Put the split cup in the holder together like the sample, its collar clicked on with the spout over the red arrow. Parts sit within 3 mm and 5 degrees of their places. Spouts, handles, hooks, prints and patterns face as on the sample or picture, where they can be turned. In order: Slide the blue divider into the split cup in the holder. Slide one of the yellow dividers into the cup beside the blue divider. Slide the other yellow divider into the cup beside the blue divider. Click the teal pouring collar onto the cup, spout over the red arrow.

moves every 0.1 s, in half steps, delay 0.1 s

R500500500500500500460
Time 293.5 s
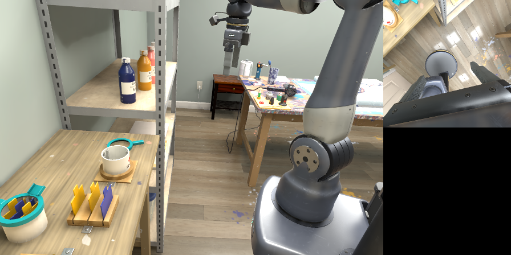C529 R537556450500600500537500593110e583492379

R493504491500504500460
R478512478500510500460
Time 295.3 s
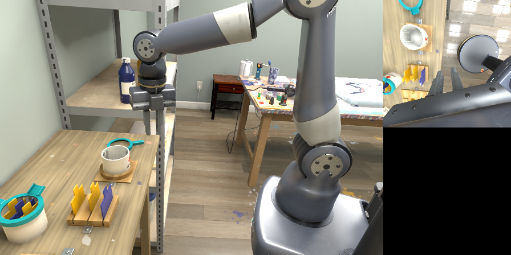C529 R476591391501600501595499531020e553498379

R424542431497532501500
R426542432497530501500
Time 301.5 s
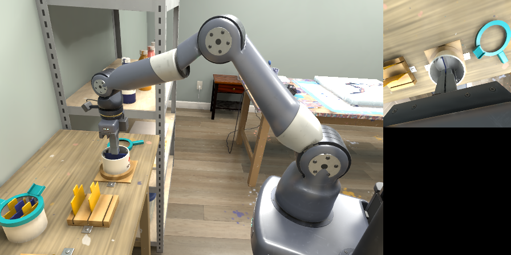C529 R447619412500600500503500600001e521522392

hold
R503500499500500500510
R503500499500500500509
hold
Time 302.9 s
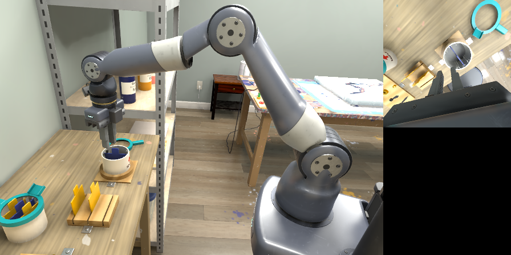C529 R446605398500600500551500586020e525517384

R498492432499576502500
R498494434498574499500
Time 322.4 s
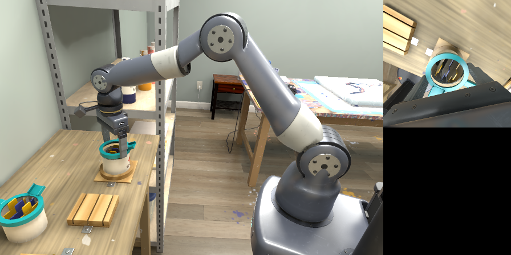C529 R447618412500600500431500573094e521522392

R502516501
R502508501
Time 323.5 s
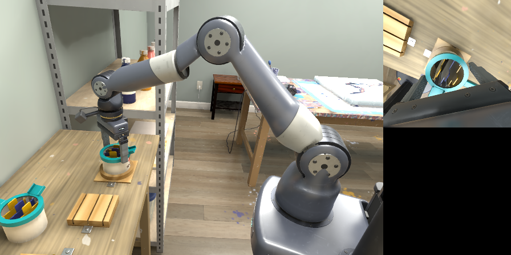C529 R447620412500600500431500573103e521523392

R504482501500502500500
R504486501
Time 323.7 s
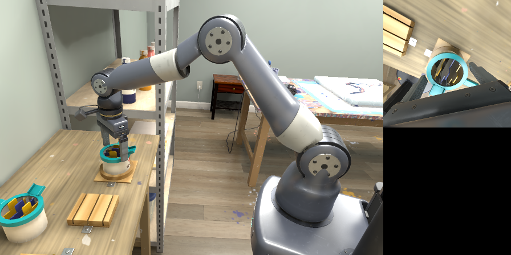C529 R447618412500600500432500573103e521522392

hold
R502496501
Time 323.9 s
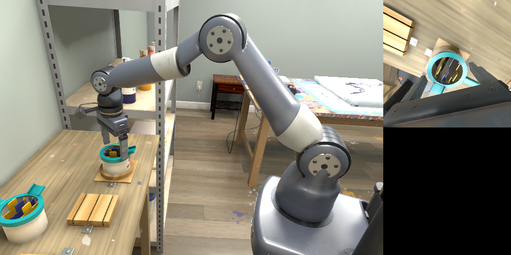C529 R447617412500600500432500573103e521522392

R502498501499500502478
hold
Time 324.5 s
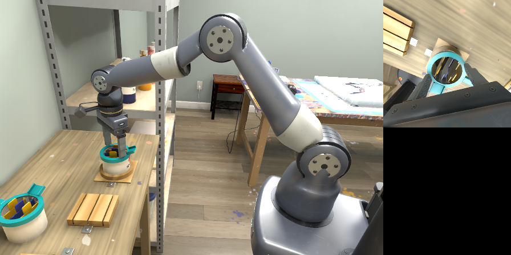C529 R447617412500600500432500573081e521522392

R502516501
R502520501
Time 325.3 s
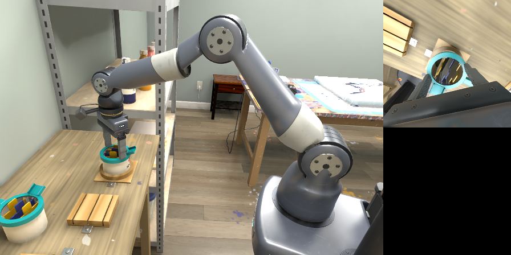C529 R447618412499600499432500573081e520523392

R502530501
R502518501
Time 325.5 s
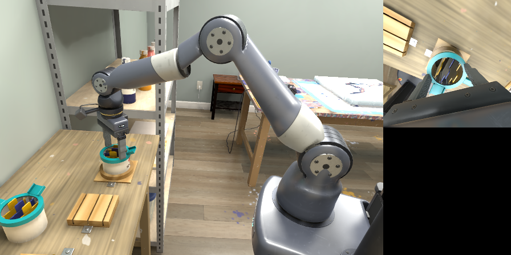C529 R447618412499600499432500573081e520523392

R502506501
R504496501500500500522
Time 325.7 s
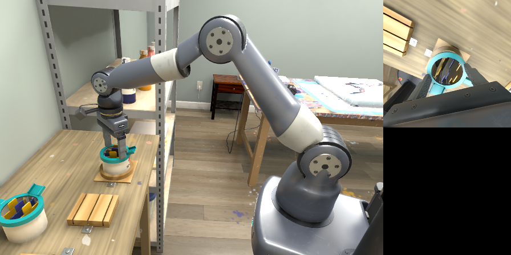C529 R447618412500600499432500573081e521522392

R504494501
hold
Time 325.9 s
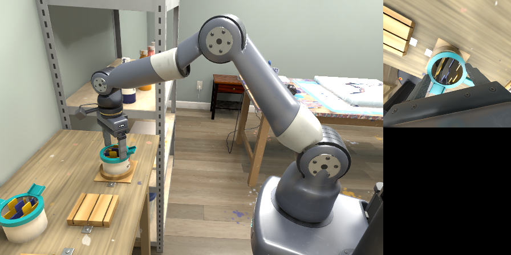C529 R447618412500600499432501573095e521522392

hold
hold
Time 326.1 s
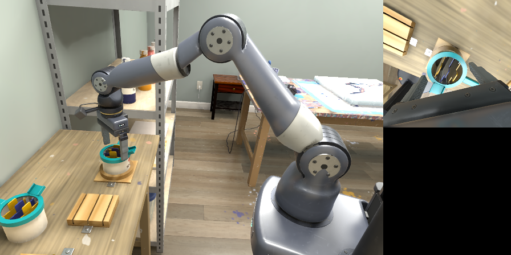C529 R447618412500600499432500573103e521522392

R502504501
R502508501
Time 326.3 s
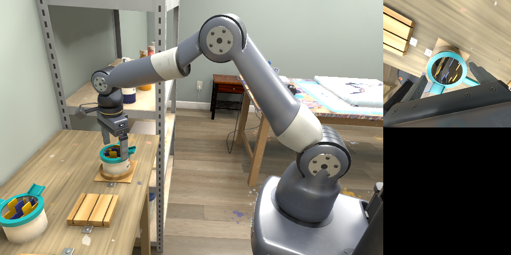C529 R447618412500600499432500573103e521522392

R502512501
R502510501
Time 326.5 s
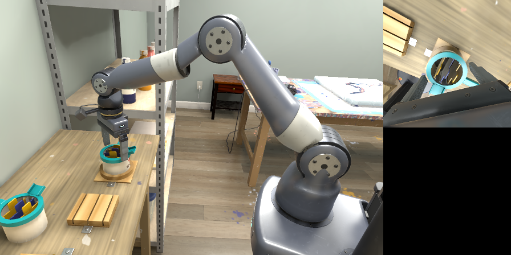C529 R447619412500600499432500573103e521522392

R503506499
hold
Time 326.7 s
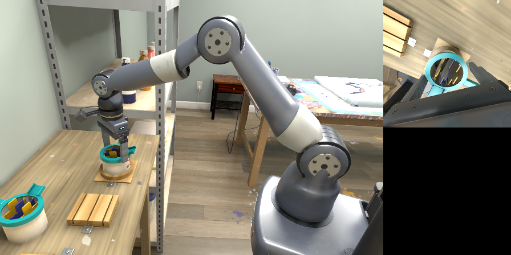C529 R447620412500600499432500573103e520523392

hold
R502498501500500500460
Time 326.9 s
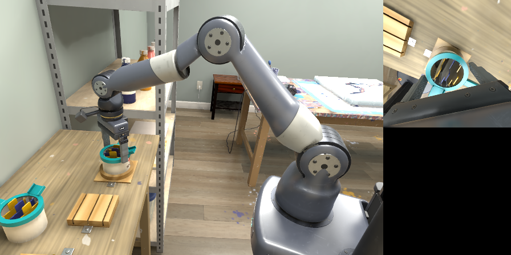C529 R447620412500600499432500573103e520523392

R502498501500500500460
R502498501500500500460
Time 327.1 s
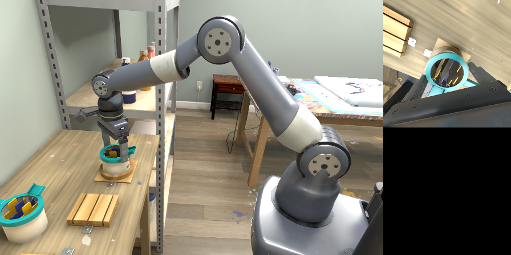C529 R447620412500600499432501573095e520523392

R502498501500500500490
R502498501500500500490
R502494501500500500490
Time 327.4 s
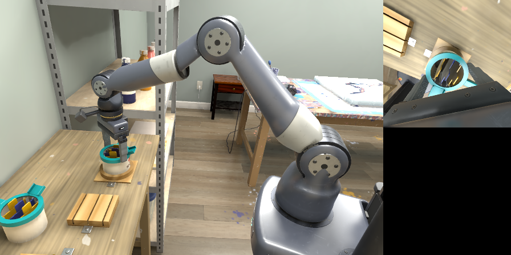C529 R447620412500600499432501573094e520523392

R502492501
R502492501
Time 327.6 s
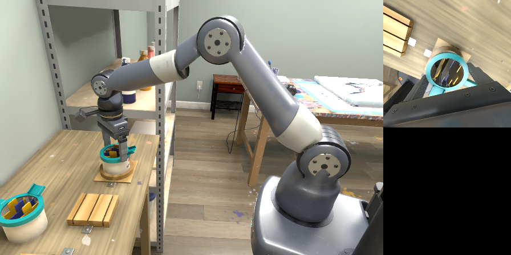C529 R447620412500600499432501573094e520523392

hold
hold
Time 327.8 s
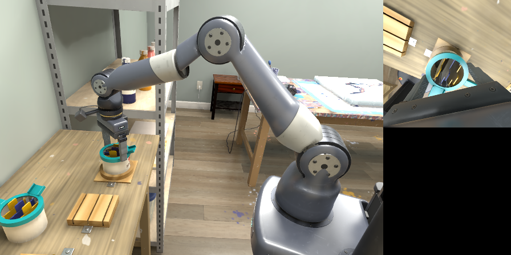C529 R447619412500600499432501573094e520523392

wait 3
R502502501
R502506501501500503512
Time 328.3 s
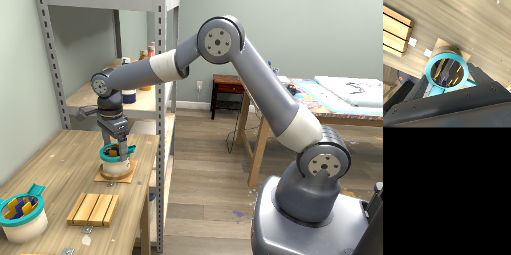C529 R447620412500600499432501573094e520523392

hold
hold
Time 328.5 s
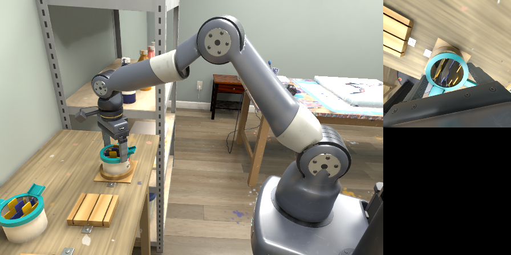C529 R447620412500600499432500573105e520523392

hold
R503496499
R503476499
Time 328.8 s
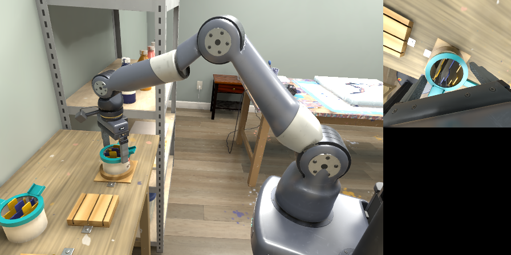C529 R447620412499600500432500574106e520523392

R504448501
R504418501
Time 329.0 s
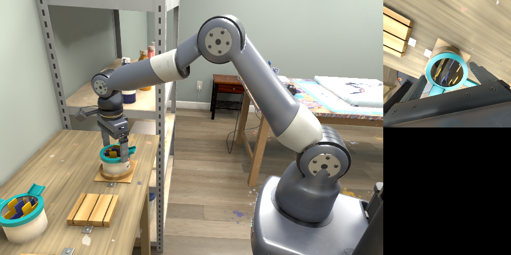C529 R447617412499600500432500573106e522521392

R502402501
R503416499
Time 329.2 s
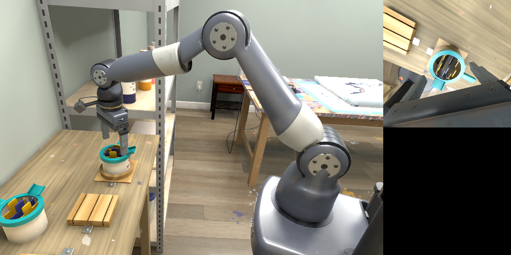C529 R447607412499600500432500573106e525518391

R504442499
R502470501
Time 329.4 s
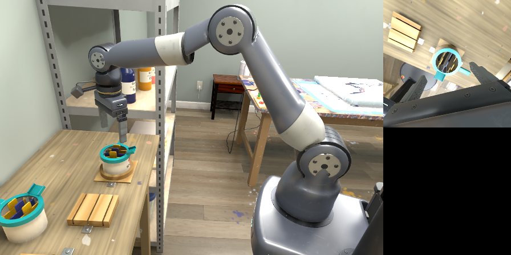C529 R447599412499600500432500573106e527516390

R502490501
hold
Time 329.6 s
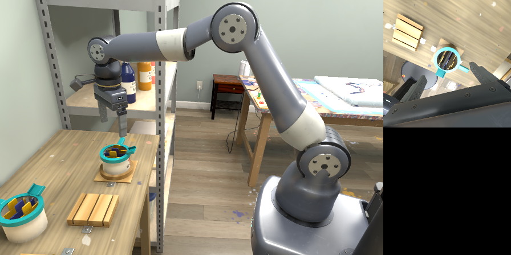C529 R447597412499600500432500573106e527516390

hold
hold
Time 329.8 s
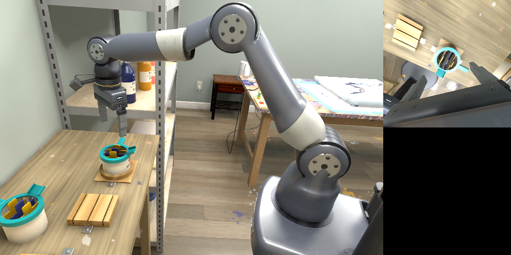C529 R447597412499600500432500573106e527516390

hold
hold
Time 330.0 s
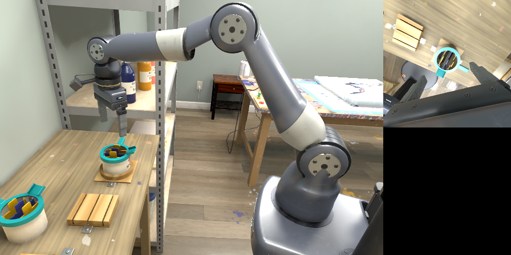C529 R447597412499600500432500573106e527516390

hold
hold
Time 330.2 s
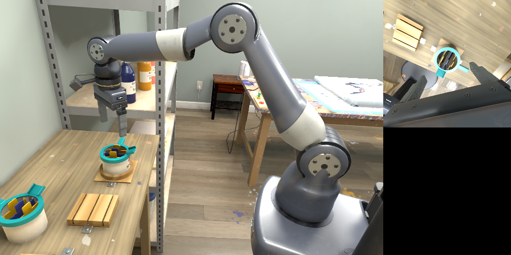C529 R447597412500600500432500573106e527516390

hold
hold
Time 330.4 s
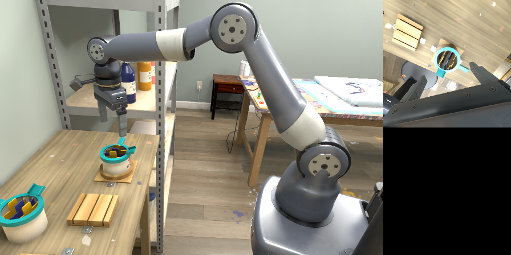C529 R447597412500600500432500573106e527516390

done
